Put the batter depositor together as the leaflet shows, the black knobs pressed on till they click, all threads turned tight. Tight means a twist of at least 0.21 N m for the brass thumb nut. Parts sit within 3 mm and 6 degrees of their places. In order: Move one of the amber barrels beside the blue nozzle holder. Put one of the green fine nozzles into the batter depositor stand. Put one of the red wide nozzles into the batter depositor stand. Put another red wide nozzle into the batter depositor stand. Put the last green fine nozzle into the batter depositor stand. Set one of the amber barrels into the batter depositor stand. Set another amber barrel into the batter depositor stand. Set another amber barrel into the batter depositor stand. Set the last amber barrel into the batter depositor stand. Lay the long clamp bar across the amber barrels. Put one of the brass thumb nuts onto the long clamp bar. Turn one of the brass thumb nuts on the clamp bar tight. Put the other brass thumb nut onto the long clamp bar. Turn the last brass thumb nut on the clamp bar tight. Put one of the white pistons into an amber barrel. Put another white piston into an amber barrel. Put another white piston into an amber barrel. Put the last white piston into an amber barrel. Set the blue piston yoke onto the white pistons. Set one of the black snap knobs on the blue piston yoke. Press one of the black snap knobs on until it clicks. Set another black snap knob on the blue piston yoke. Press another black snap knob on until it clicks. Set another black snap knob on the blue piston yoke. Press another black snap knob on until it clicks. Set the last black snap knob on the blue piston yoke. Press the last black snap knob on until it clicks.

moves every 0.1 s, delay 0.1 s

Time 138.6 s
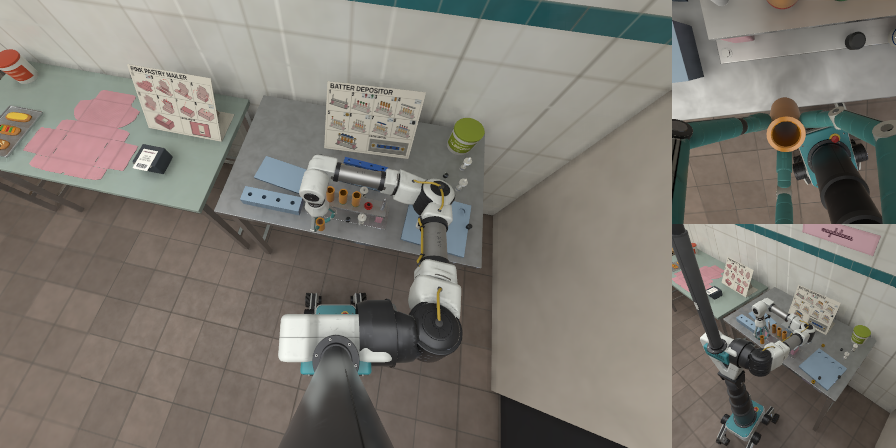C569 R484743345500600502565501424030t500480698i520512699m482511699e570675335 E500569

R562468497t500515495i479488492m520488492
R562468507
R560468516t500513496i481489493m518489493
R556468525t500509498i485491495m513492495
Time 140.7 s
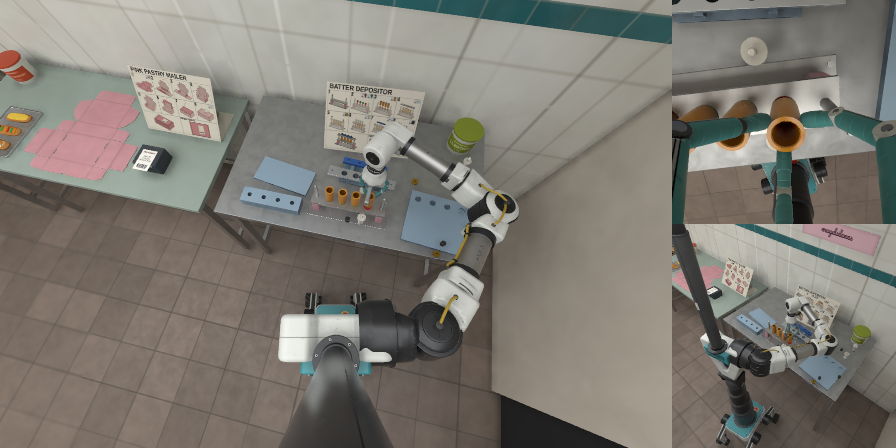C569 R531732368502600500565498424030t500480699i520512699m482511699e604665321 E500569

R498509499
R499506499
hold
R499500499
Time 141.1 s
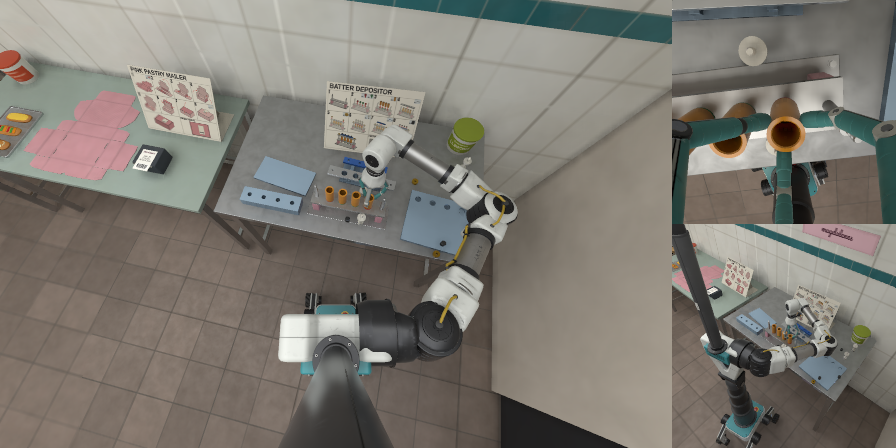C569 R531735368502600499565498424030t500480699i520512699m482511698e604667320 E500569

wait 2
Rt500505499i492496498m507496498
Rt500499500i500500501m500500501
Ri501500500m499500500
Rt500498500i501501500m499501500
Rt500498500i502501499m499501499
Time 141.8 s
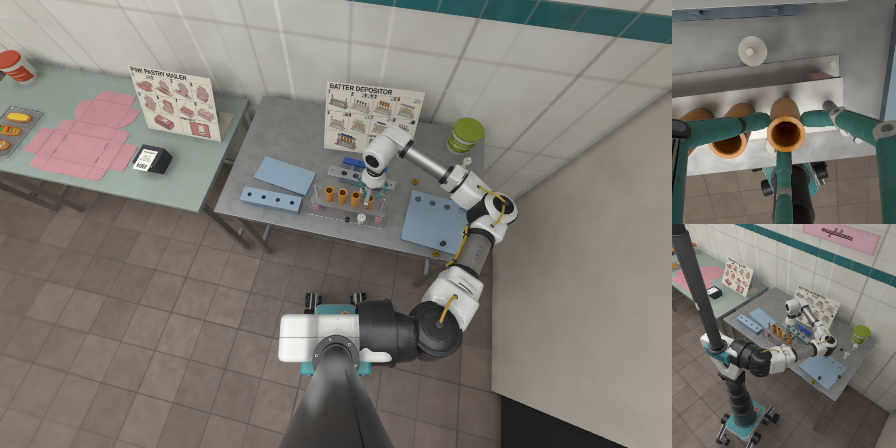C569 R531735368502600500565499424034t500478699i521513699m480512699e604667320 E500569

Rt500498500m498501500
Rt500493500i505502500m495503500
Ri504502501m495503501
hold
Rt500498500m498501500
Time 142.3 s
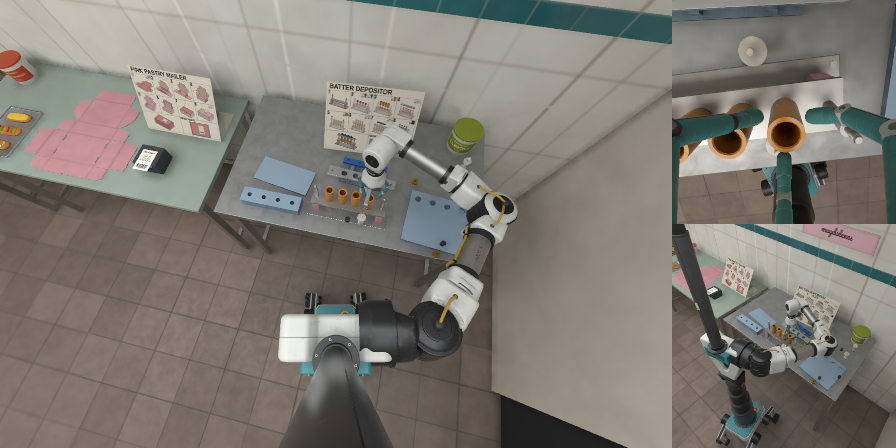C569 R531735368502600500565499424047t500470699i526515699m475515699e604667320 E500569

hold
Rt500499501
R499495499
R499489499
R499477500
R498463503500500501500
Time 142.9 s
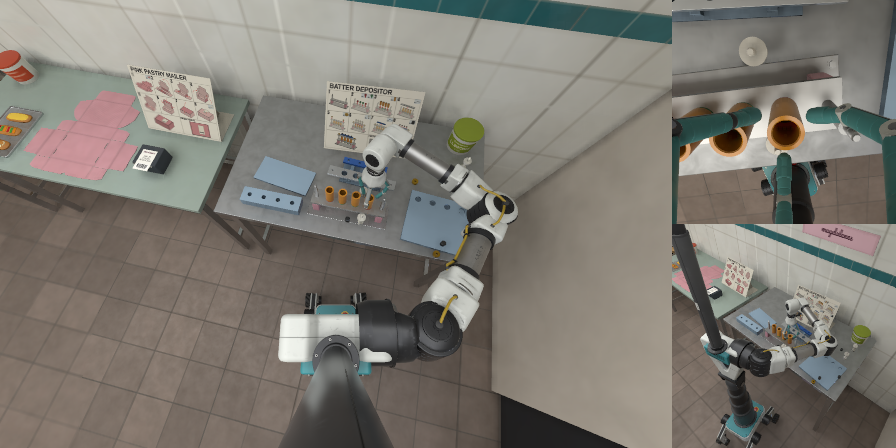C569 R531733368502600500565499424049t500469700i526516700m474515699e604666320 E500569

R497461508500504502500t500495500i505503500m495503501
R497471515500511501500t500489500i510505500m490506501
R496486522500518501500t500485500i514508500m486508500
R496500528500523500500t500488500
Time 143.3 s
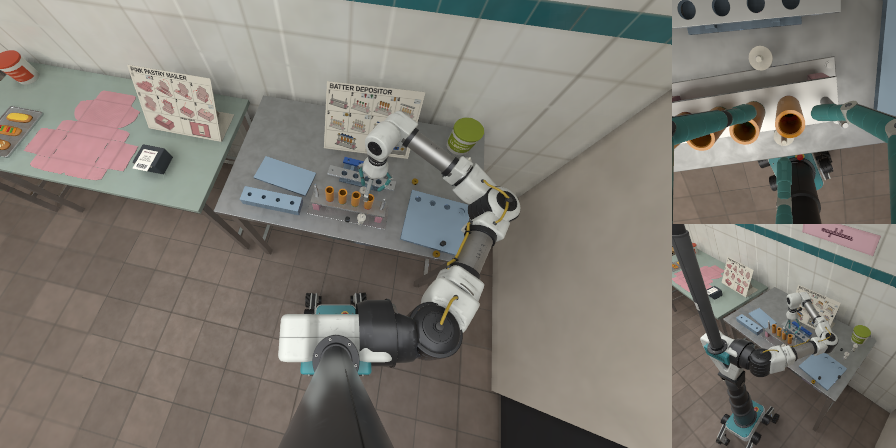C569 R530723371500600500560500420066t500460700i534519700m466520700e604662322 E500569

R496508531500525500500
R495513531501525499500i502501500m498501500
R495518531501525499500
R495524533501525499500
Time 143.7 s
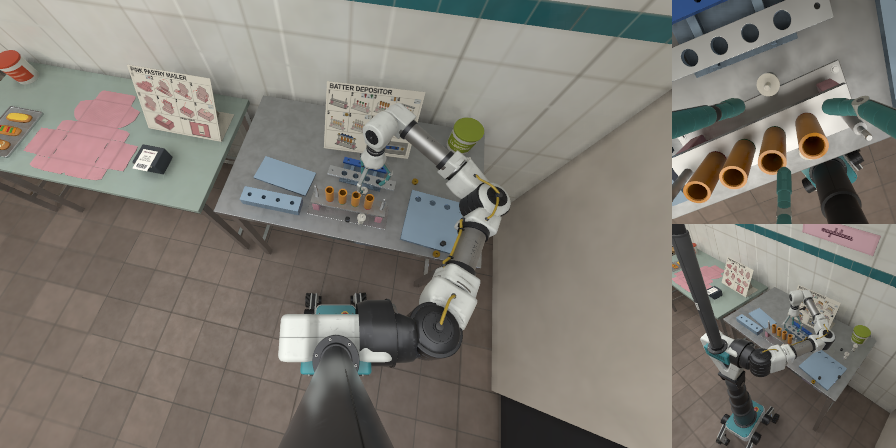C569 R529725381500600499536499407084t500451700i541524700m459524700e598663325 E500569

R495531535501525500500
R495538535501525500500
R495543535501524500500
R495546534501524500500
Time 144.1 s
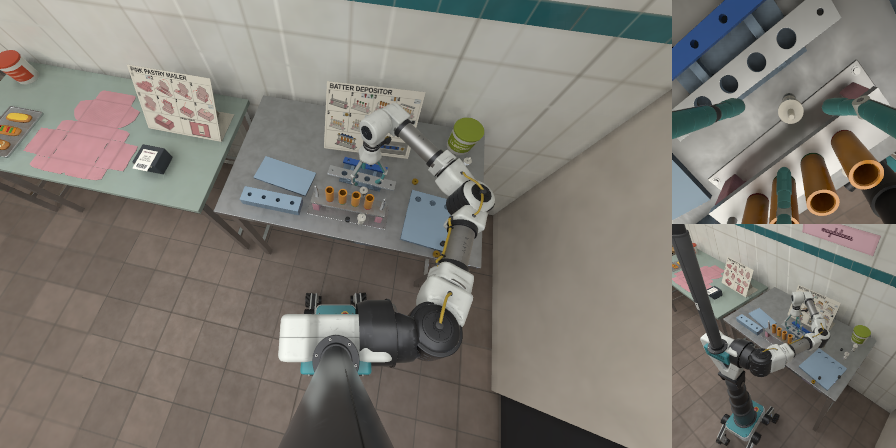C569 R528736392500600499508499400084t500451700i542524700m458524700e591666329 E500569

R495545533501524500500
R495542530501523500500
R496535525501519499500
R497526518501514499500
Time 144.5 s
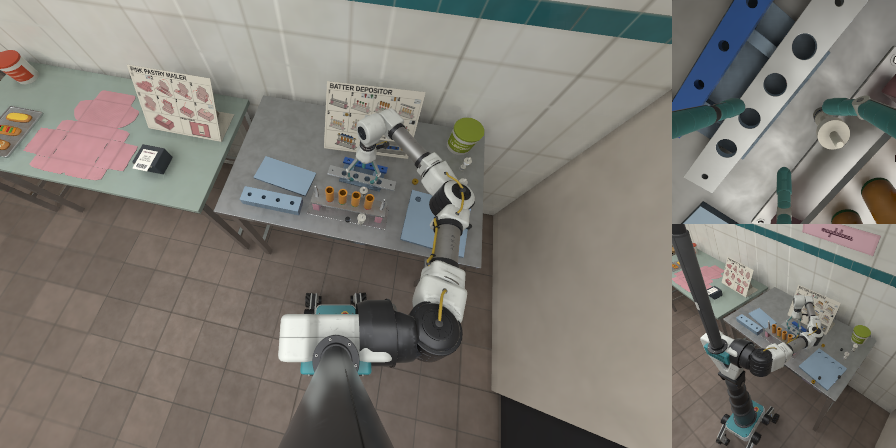C569 R527751403500600499481499402084t500451700i542524700m458524700e581672332 E500569

R498516511502509499500
hold
hold
hold
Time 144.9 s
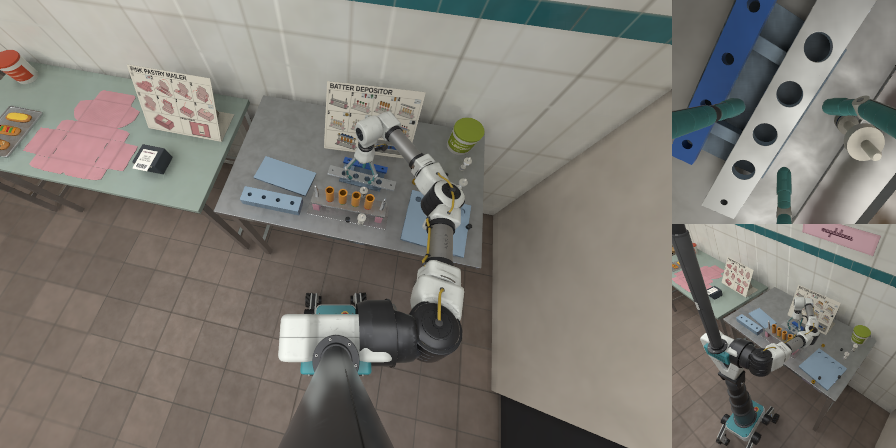C569 R527757407501600500471500404084t500451700i542524700m458524700e576675333 E500569

R499499499500500500500
hold
hold
R499503498
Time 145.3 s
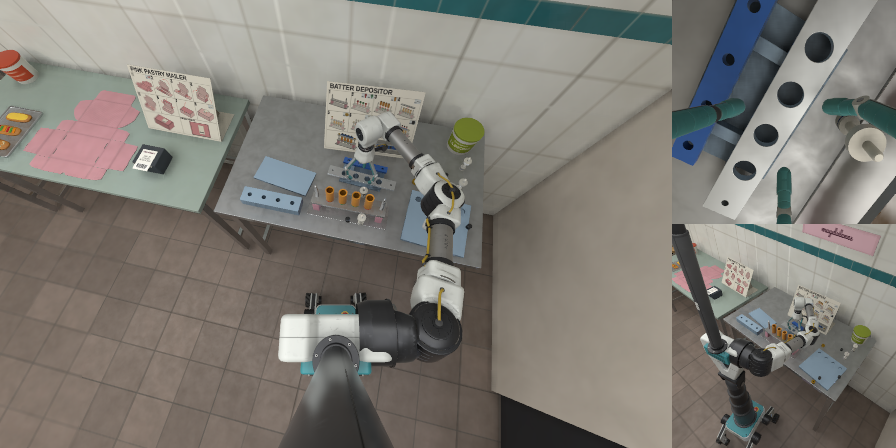C569 R527757408501600500471500404084t500451700i542524700m458524700e576675333 E500569

R498507497500500501500
R498514497
R498518497
R499518498
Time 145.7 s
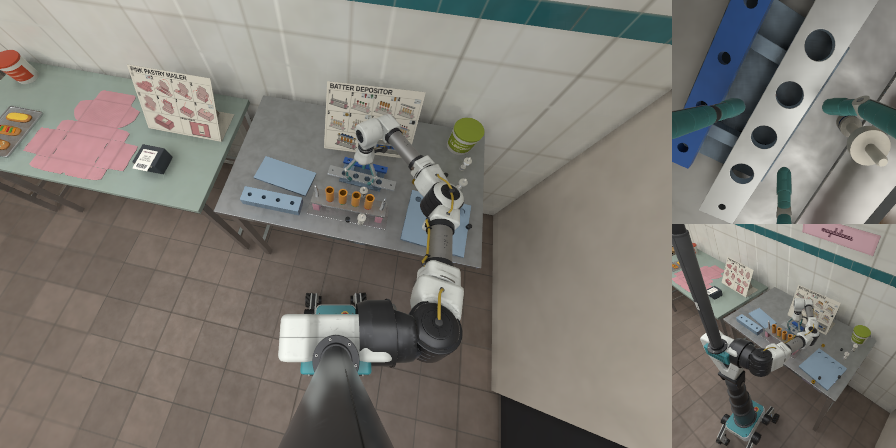C569 R527760407500600499471499404084t500451700i542524700m458524700e576676333 E500569

R499514498
R499508499
hold
hold
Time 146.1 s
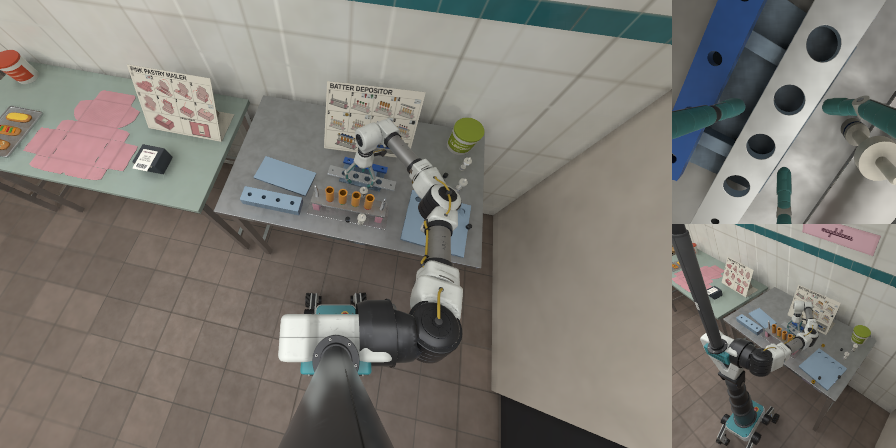C569 R526764407500600499471499404084t500451700i542524700m458524700e575679333 E500569

Rt500503500i498499500m502498500
Rt500508500i493496500m507496500
Rt500512500i490494500m510494500
Rt500512500i490494500m511494500
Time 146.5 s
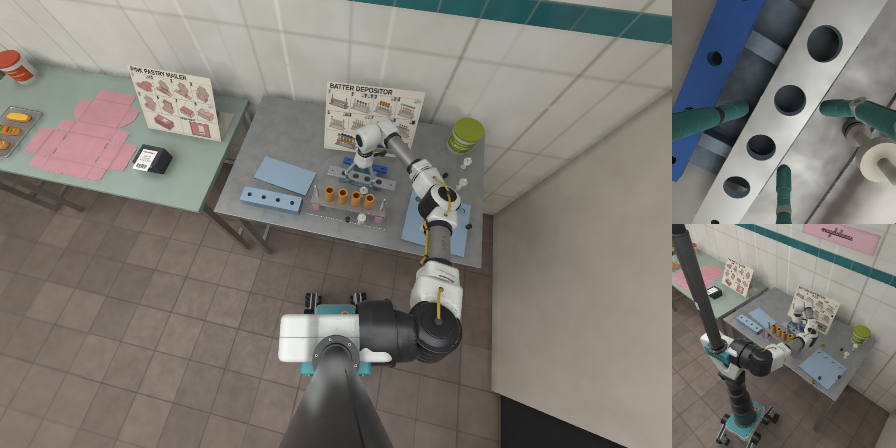C569 R526765407500600500471499404073t500457700i537521700m463521700e575679333 E500569

Rt500501500i489494500m511494500
Rt500503499i498498499m502498499
Rt500510498i494494498m505495498
Rt500517497i490491497m509491497
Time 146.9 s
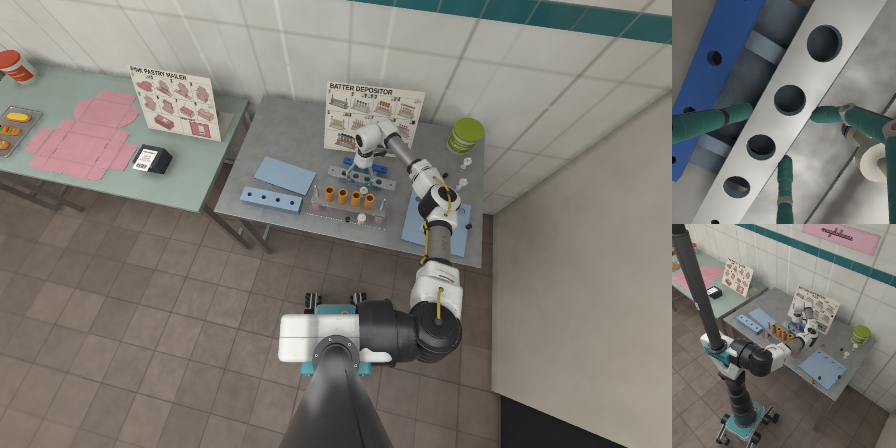C569 R526765407500600500471499404060t500460700i529518699m471518699e575679333 E500569

Rt500518496i488489496m513489496
R499498498m511489496
Rt500515497i492488497m508488497
hold
Ri494487498m506487498
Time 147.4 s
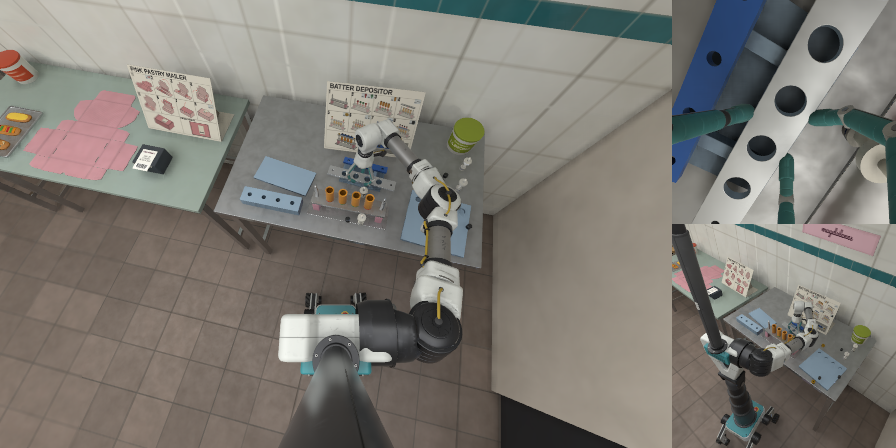C569 R526765407500600500471499404054t500462699i525517698m475517698e575679332 E500569

hold
hold
Rt500516497i495487497m505487497
hold
R499497499i496487498m504487498
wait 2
R499491499i497487498m503488498
R499483498
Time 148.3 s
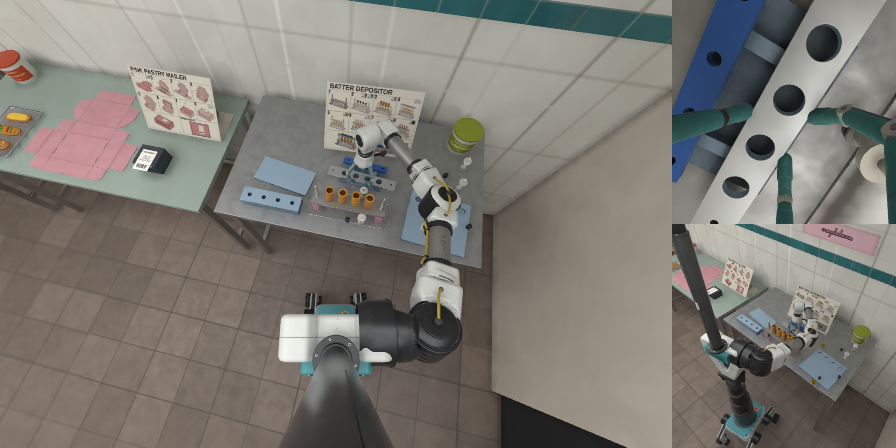C569 R527765407500600499471499404054t500460699i526516699m474516699e575679332 E500569

R497467495501500500500
R495453490
R492441482
R490437473500499499500
